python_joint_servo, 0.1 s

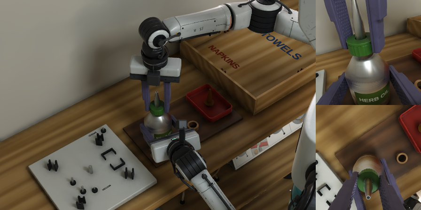R joints 91 8 -85 61 -92 96 122, 557 -40 955, 0 0 -100, -94 -35 0, 42. L joints 9 -1 -22 104 24 -48 158, 559 -42 877, 70 -61 -37, -65 -76 0, 79. Torso joints 352. Base. Camera 48 831 2013, 35 -60 -72, -88 -47 -3
right.servo_j([1.594, 0.142, -1.478, 1.060, -1.599, 1.667, 2.135])
right.gripper.move(0.042)
left.servo_j([0.159, -0.025, -0.392, 1.820, 0.425, -0.841, 2.762])
left.gripper.move(0.079)
torso.move(0.352)
base.move(0.000, 0.000, 0.000)

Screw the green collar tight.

right.servo_j([1.594, 0.142, -1.478, 1.060, -1.599, 1.667, 2.187])
right.gripper.move(0.033)
left.servo_j([0.153, -0.034, -0.390, 1.823, 0.404, -0.841, 2.770])
left.gripper.move(0.069)
